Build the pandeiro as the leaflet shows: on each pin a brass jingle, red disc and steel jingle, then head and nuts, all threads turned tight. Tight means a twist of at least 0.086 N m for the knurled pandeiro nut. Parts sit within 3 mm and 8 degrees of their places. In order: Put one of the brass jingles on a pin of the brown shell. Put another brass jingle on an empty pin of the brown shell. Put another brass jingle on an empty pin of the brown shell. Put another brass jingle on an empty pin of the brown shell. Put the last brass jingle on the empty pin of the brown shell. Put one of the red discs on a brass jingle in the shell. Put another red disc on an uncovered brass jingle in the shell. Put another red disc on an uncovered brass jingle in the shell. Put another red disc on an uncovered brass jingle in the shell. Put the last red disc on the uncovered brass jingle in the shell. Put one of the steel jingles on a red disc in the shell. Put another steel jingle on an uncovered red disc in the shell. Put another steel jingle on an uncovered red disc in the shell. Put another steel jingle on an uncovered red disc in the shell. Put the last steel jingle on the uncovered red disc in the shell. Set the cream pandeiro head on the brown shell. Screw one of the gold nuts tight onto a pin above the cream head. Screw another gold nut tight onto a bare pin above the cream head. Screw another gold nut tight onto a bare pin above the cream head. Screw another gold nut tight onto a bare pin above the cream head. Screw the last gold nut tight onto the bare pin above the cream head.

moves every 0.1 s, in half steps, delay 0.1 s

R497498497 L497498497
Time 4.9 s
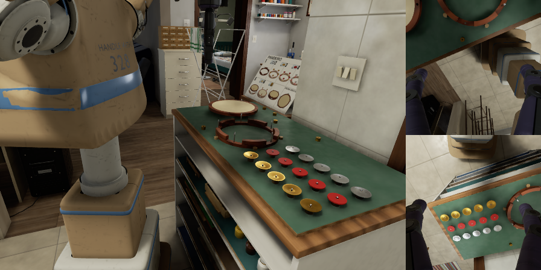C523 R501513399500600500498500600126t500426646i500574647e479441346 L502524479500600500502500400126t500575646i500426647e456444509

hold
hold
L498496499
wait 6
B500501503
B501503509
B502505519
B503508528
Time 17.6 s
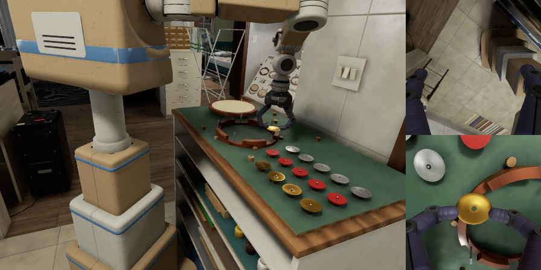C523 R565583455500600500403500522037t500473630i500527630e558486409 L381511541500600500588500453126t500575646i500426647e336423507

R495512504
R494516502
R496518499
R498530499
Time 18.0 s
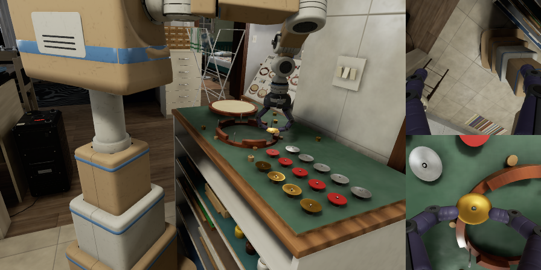C523 R564585455500600500403500522037t500473630i500527630e558487410 L381511542500600500588500453126t500575646i500426647e336423508

R499542498
R498542499
R498530499
R498514499
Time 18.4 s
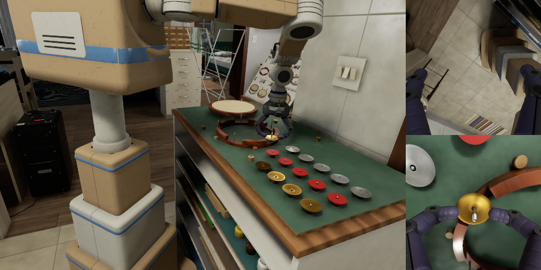C523 R564593456500600500403500522037t500473630i500527630e558491412 L381511542500600500588500453126t500575646i500426647e336423508

hold
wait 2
Rt500502499i500497499
Rt500501500i500499500
Rt500498500i500502500
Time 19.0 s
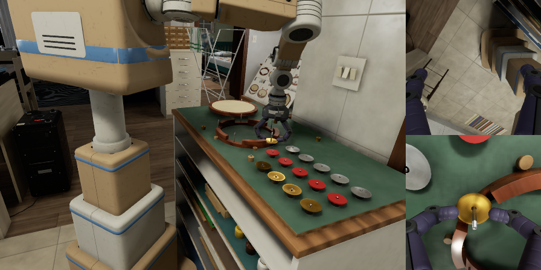C523 R564595456500600500403500522037t500473630i500527630e558492413 L381511542500600500588500453126t500575646i500426647e336423508

Rt500496500i500504500
hold
Rt500497500
hold
hold
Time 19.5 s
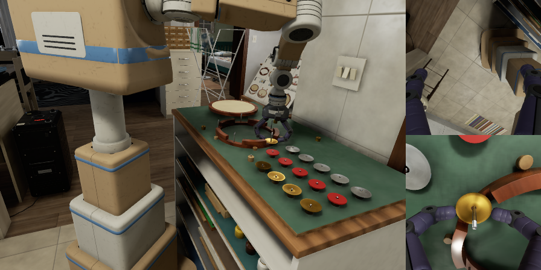C523 R564595456500600500403500522045t500469630i500531630e558492413 L381511542500600500588500453126t500575646i500426647e336423508

R498490499
R498476499
R496456493
R493436483500498500500
R484440459500494500500
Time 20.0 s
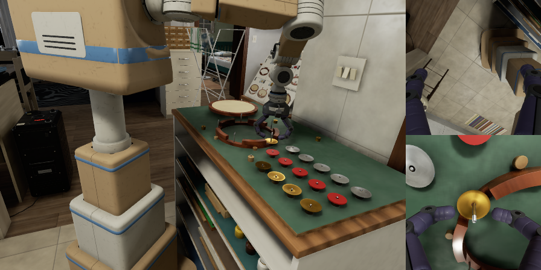C523 R564590455500600500403500522045t500469630i500531630e558488409 L381511542500600500588500453126t500575646i500426647e336423508

R470462427500490500500
R460484399498488501500
R455496384499486502500
R454500378501486502500
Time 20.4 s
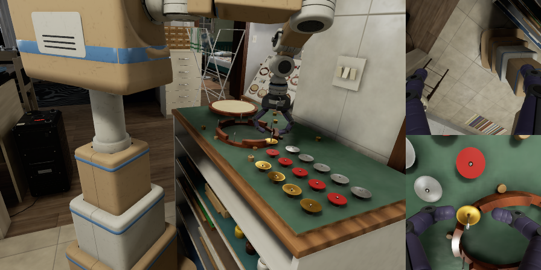C523 R559583442501600500401501516045t500469630i500531630e557486395 L381511541500600500588500453126t500575646i500426647e336423508

R451500375500484500500
R451504383500486500500
R457514398498488501500e450496415
R471524429498492501500e466504448
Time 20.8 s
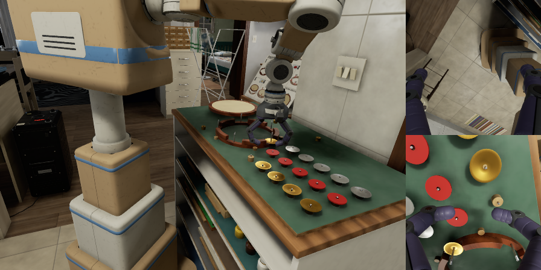C523 R550584418501600501400501506045t500469630i500531630e549485372 L381511541500600500588500453126t500575646i500426647e337423508

R485530465e489504483
R494526485500498500500
hold
hold
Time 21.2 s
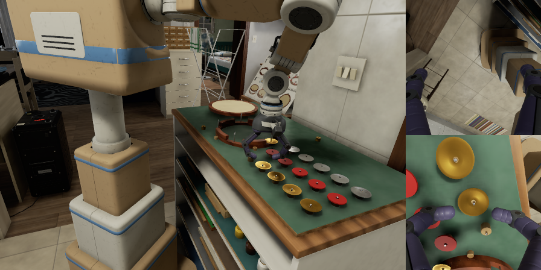C523 R546589408500600500400500502045t500469630i500531630e545485366 L381511542500600500588500453126t500575646i500426647e337423508

L495498497
hold
R498502501
R498512501
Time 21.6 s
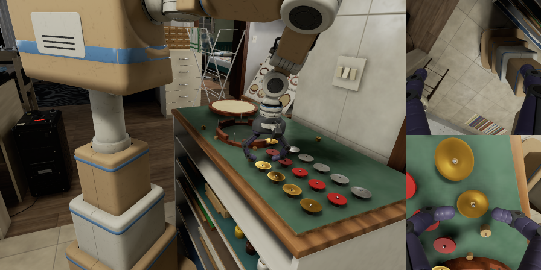C523 R546590408500600500400500502045t500469630i500531630e544485365 L381511541500600500588500453126t500575646i500426647e337423508

R498518501
R498520501
R498516499
R498506499500500500500
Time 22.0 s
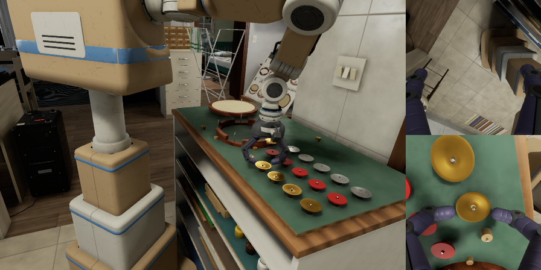C523 R546594408500600500400500502045t500469630i500531630e547486368 L381511542500600500588500453126t500575646i500426647e337423508

hold
hold
hold
Rt500505500i500495500
R498498501501500502500
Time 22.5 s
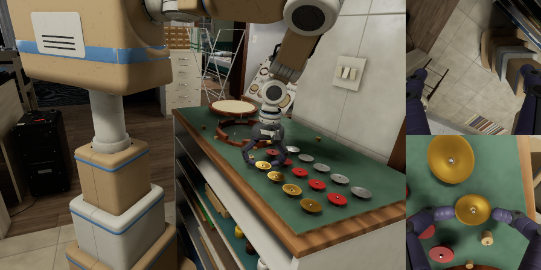C523 R546595408500600500400500502045t500469630i500531630e547486369 L381511542500600500588500453126t500575646i500426647e337423508

Rt500502500i500498500
Rt500504499i500496499
hold
R498494499i500495499
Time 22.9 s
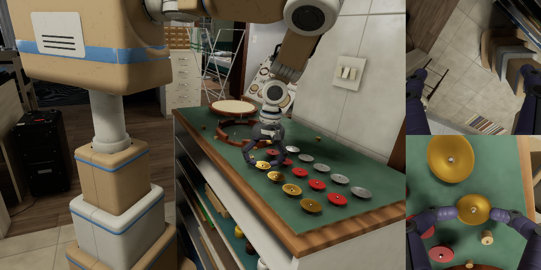C523 R546595408499600500400499502038t500473630i500527630e547486369 L381511542500600500588500453126t500575646i500426647e337423508

R498482499
R496466501t500503499
R492446515500498500500i500495498
R484436532500492500500
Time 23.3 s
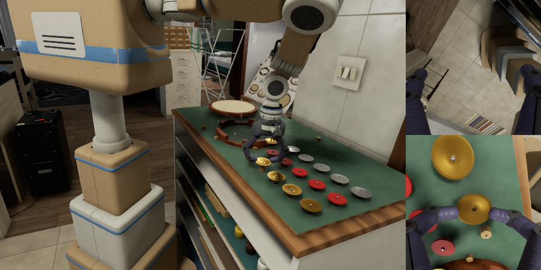C523 R546590409499600500400499502037t500474630i500527631e546486367 L381511541500600500588500453126t500575646i500426647e337423508

R474450566499484498500t500504499
R460476599499476498500
R454494620498472501500
R450498627500470500500
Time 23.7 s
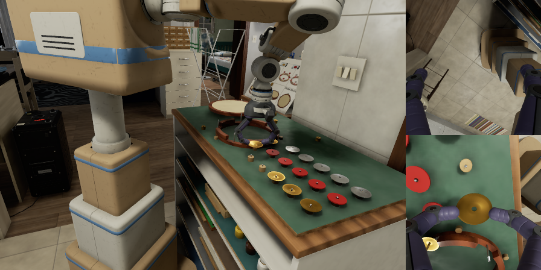C523 R540583424500600500401500489037t500474630i500527630e551486375 L381511541500600500588500453126t500575646i500426647e337423508

R449498624500472500500
R452498612500474500500
R464496582500480500500
R475496555502486499500
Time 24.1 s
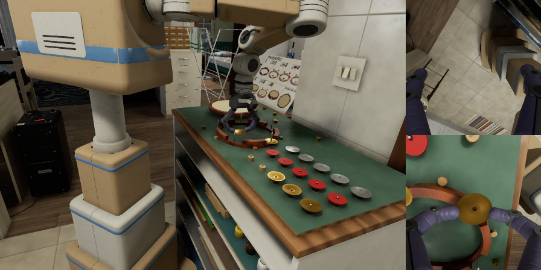C523 R531583448500600499404500470037t500474630i500527630e558489407 L381511542500600500588500453126t500575646i500426647e337423508

R488498524e498496534
R496498507
hold
hold
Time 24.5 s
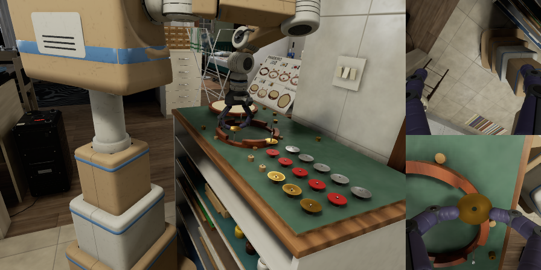C523 R529583453500600500406500466037t500474630i500527630e558489416 L381511542500600500588500453126t500575646i500426647e336423507

hold
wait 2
R499498496
hold
hold
